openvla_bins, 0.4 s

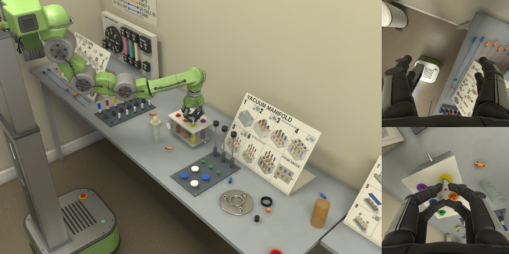R 6 -46 1894, -6 69 72, -95 18 -25, 7, tips 18 -11 146, 18 12 146, -18 7 144, -18 -5 144. L -1027 -497 2303, 0 82 57, 54 -48 69, 126, tips 18 74 147, 18 -74 147, -18 -74 147, -18 74 147. Base. Camera 1204, 0 -82 -58

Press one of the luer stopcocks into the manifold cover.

128 133 132 128 128 128 0 128 142 116 128 110 108 128 110 109 128 146 109 128 128 128 128 128 128 255 128 128 128 128 128 128 128 128 128 128 128 128 128 128 128
